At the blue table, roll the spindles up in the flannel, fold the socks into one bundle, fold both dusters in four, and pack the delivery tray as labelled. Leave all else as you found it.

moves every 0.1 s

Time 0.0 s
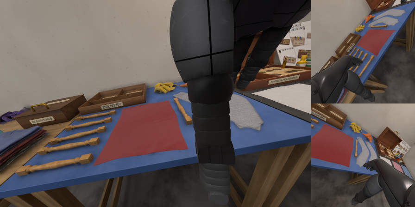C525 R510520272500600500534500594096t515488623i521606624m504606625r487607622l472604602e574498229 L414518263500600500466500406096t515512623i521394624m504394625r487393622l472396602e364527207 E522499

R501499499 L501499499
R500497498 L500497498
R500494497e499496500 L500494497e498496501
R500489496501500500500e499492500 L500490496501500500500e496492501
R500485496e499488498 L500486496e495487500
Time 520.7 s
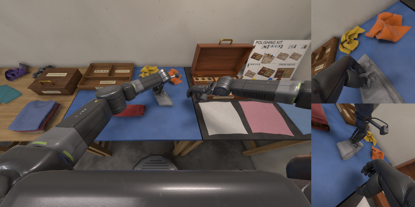C555 R559635351500600500442500582044t515517625i521577626m504576625r487577622l473578609e621550282 L507649380504599487534486407000t513463625i518449626m504448626r487453621l472451609e457582309 E500554

L499499500502500500500t505475490
L499498500505500501500t504485494i502506497m500500498r499493501l499494501
L498498501506500501500t503503498i502489500m500487500r499484501l498485501
L498498502506500501500t502517500i502482501m500482500r499473502l499478501
L497499503507500502500t502520501i501479500m500484500r500482500l501479499
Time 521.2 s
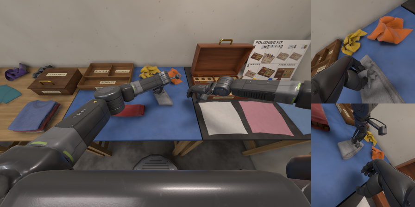C555 R559635351500600500442500582044t515517625i521577626m504576625r487577622l473578609e622550282 L506649382502600494534494406012t515466623i520440626m504438625r486438623l470437610e455582309 E500554

L496499504509500503500t500517501m500488500r502492499
L496499505510500503500t500506500r501496498l502493499
L496498506510500503500i500498500
L495498508509499503500
L494498509508499503500
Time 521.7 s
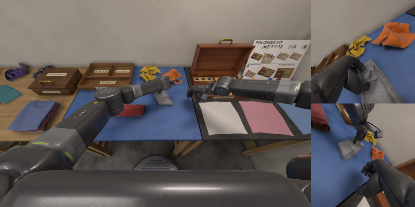C555 R559635351500600500442500582044t515517625i521577626m504576625r487577622l473578609e622550282 L504648386497599511534512407041t515481624i521426626m504426625r487426621l473423609e454584308 E500554

L494499510507500503500
L493499511507500503500
L493498511508500503500t500499500
L493498511508500502500
L493498512507500502500
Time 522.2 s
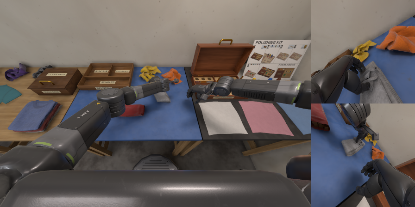C555 R560635351500600500442500582044t515517625i521577626m504576625r487577622l473578609e621550282 L500648394491596526534527410040t515481624i521426626m504426625r487426621l473423609e456584308 E500554

L493497512507500503500
L494496510507500503500
L493495507506501502500
L492490502503504501500
L490484498500507500500e470490508
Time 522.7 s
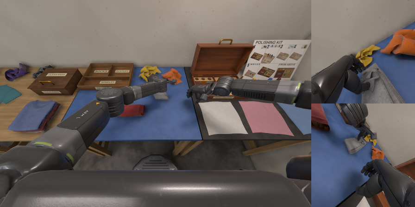C555 R559636351499600500442500582044t515517625i521577626m504576625r487577622l473578609e621550282 L497645398489593534529536411040t515480624i521426626m504426625r487426621l473423609e455584308 E500554

L489479494499509499500e463486509
L488478491498509499500
L488480489496509499500
L487485488493508499500
L486487485492507499500
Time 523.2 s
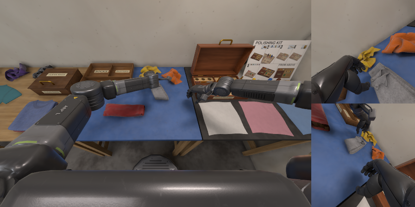C555 R560636351500600500442500582044t515517625i521577626m504576625r487577622l473578609e622550282 L492637393495595530516530406040t515480624i521426626m504426625r487426621l473423609e435578311 E500554

L484488482493507499500
L482489478493507499500
L481490475493507499500
L481492473493507499500e467489493
L481494473493506499500
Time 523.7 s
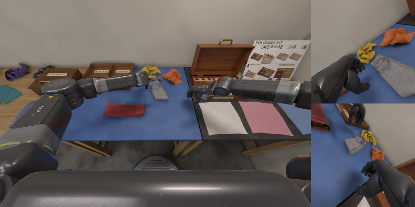C555 R560636351499600500442500582044t515517625i521577626m504576625r487577622l473578609e622550282 L483632380500599517503517402040t515480624i521426626m504426625r487426621l473423609e417573308 E500554

L488497482495504499500
R499499499 L495499493
hold
hold
hold
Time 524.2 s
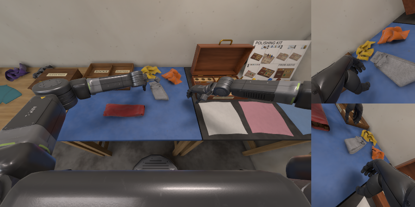C555 R560636351500600500442500582044t515517625i521577626m504576625r487577622l473578609e622550282 L481631377501599514500514401040t515480624i521426626m504426625r487426621l473423609e412572306 E500554

B501500500
B508502500
B521504500
B532506500
B536507500
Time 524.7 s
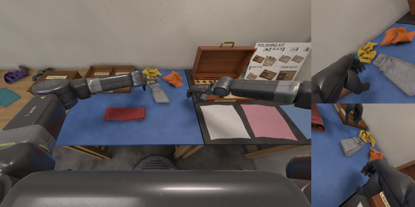C555 R559636352499600500442500582044t515517625i521577626m504576625r487577622l473578609e622550282 L480631378500599514501514401040t515480624i521426626m504426625r487426621l473423609e412572306 E500554

B530506500
B517503500
hold
hold
hold
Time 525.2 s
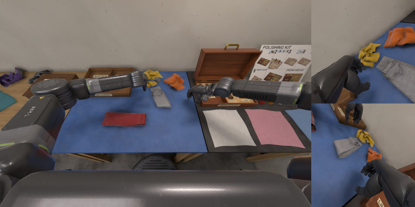C555 R560635350499600500442499582044t515517625i521577626m504576625r487577622l473578609e622550282 L481630376501599514500514401040t515480624i521426626m504426625r487426621l473423609e411572307 E500554

hold
hold
hold
hold
hold
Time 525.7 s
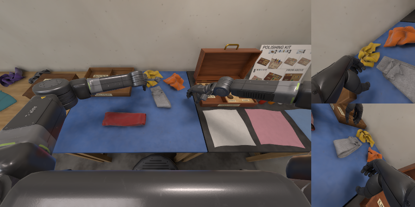C555 R560636351500600499442500582044t515517625i521577626m504576625r487577622l473578609e622550282 L481632377501599514500514401040t515480624i521426626m504426625r487426621l473423609e413572306 E500554

hold
hold
R484500499501505500500t500502500i500499500r500499500l500499500 L486498489499503500500
R468500499501510500500t500501500m500499500 L474496480498507500500
R460500498502512501500i500499500 L468495476498508500500
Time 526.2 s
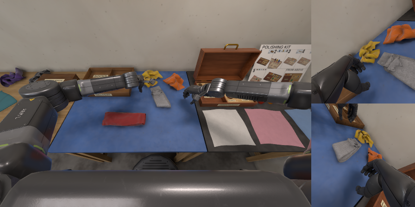C555 R551636351499600501450499587043t515518625i521576626m504576625r487576622l473578609e620553284 L474630372501599512494512401040t515480624i521426626m504426625r487426621l473423609e405571303 E500554

R461499498503512501500r500499500 L471495477498508500500
R463500498503512501500 L476496478497508501500
R465501499503511501500 L479497481497508501500e476488485
R464504499503510501500 L481497484498506500500
R461506498503509501500e472517522 L482498485498504500500
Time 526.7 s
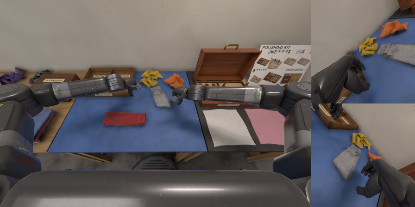C555 R532638351498600506469494595042t515518625i521576626m504575625r487576622l473577609e611563294 L462629362502600508482508402040t515480624i521426626m504426625r487426621l473423609e391566294 E500554

R460508497504509501500e469519521 L483498486497504501500
R462509497504509501500e469521518 L485498487497504501500
R468510497504509501500e471521514 L488498489498504500500
R478511498504508501500e477519509 L491499491498504500500
R487511498503505501500e484514505 L494498493498503501500
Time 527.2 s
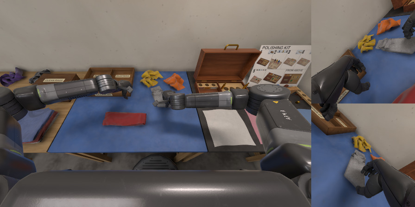C555 R516643350498599513484487598042t515518625i521576626m504575625r487576622l473577609e596573302 L455629356501600504474504403040t515480624i521426626m504426625r487426621l473423609e384564288 E500554

R494510499 L496499494498502501500
R498509499500501500500 L497499495499502500500
R498510499 L497499496499502500500
R498509500 L497499496
R499509499 L498498497499501501500
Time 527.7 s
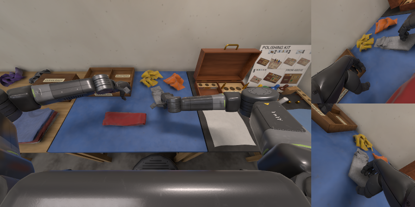C555 R514649351498599514485486598042t515518625i521576626m504575625r487576622l473577609e592578303 L453629354501600502471502404040t515480624i521426626m504426625r487426621l473423609e382562286 E500554

R500510499 L499499497499502501500
R500509500500501500500 L500499498499502500500
R500505500 L500499499499501500500
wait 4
Ri501499500
R502500499m500501500 L502498498
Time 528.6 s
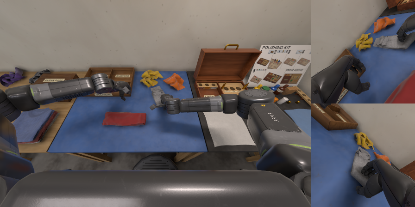C555 R513652351498599514486486598042t515518625i521575626m504575625r487576622l473577609e591580302 L453629354500600500469500405040t515480624i521426626m504426625r487426621l473423609e382562286 E500554

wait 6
Rt499500500
hold
Ri499500500
hold
Ri499500499
Rt500502500i500498500m500499501r500498500l500497500
R500500500t500505500i500495500m500495500r500495500l500494500
R500501500501500500500t500505500i500496500r500495500l500494500
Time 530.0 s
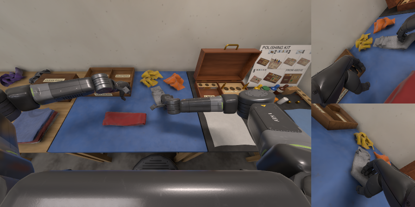C555 R514652351498599514486486598039t515520625i521574625m504574626r487574622l472575609e591580302 L453629353500600500469500405040t515480624i521426626m504426625r487426621l473423609e382562286 E500554

R501501500502500500500t500505500i500495500m500494500r500495500l500494500
R501500500502500500500t500505500i500495500m500495500r500495500l500495500
R501500501502500501500t500505500i500495500m500495500r500495500l500495500
R500500502503500501500t500505500i500495500m500494500r500495500l500495500 L501499500
R500500502503500501500t500505500i500494500m500495500r500495500l500495500
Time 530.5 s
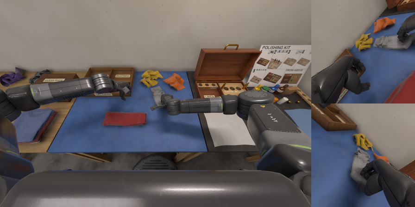C555 R514652352497598517486482597025t515527625i521567625m504566625r487566622l472566609e591581302 L453629353500600500469500405040t515480624i521426626m504426625r487426621l473423609e382562286 E500554

R500501502503500500500t500505500i500495500m500495500r500495500l500496500
R500500502503500500500t500505500i500494500m500494500r500495500l500496500
R500500501503500501500t500506500i500494500m500494500r500495500l500496500
R500500502503500501500t500506500i500494500m500494500r500495500l500496500
R500501502503500500500t501507499i500493499m500494499r500495500l500496500
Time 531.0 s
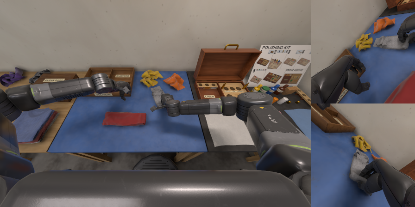C555 R513652354497597523486477596012t514532625i521559626m504559626r487558622l472560609e591583301 L453629354500600500469500405040t515480624i521426626m504426625r487426621l473423609e382562286 E500554

R500500501503500500500t501508499i500493499m500493499r500495500l500496500
R501500501503500501500t501504499i500493499m500494499r500494500l500496500
R500500502503500501500t501503499m500494499r500494500l501495500
R500501502503500501500i500493499m500493499r500494500l501495500
R500501501503500500500i500493499m500493499r500495500l500495500
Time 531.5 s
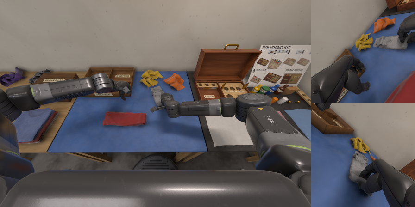C555 R513652355496596528486472595008t514531625i521554626m504554626r487550622l473553609e591584301 L453629354500600500469500405040t515480624i521426626m504426625r487426621l473423609e382562286 E500554

R501500500i500493498m500493499l500496500
Rt502512497m501497498
Rt503521494i499492497m501495497
Rt504529491i499489496m501493496
R501501499
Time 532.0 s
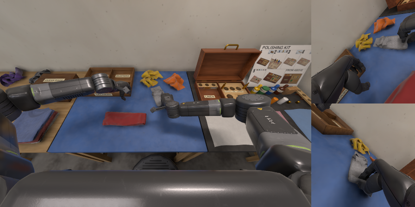C555 R513652356496596529486470595005t513531625i521550625m504551626r487547622l472549609e591584301 L453629354500600500469500405040t515480624i521426626m504426625r487426621l473423609e382562286 E500554

hold
Rt504527491i497488495
hold
Rm501491496
hold
R501496500498500501500
R500489500497499501500
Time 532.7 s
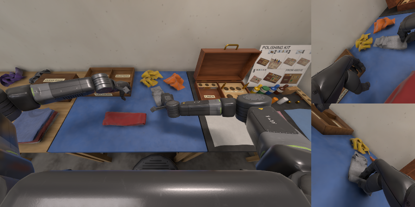C555 R513651356496596528486472595004t513533625i520552626m504552627r487548622l472549609e591584301 L453629354500600500469500405040t515480624i521426626m504426625r487426621l473423609e382562286 E500554

R500484501497498500500i499486494
R499481503497498500500
R499480505495498499500
R498479508493497499500e499477509
R497480512492496499500
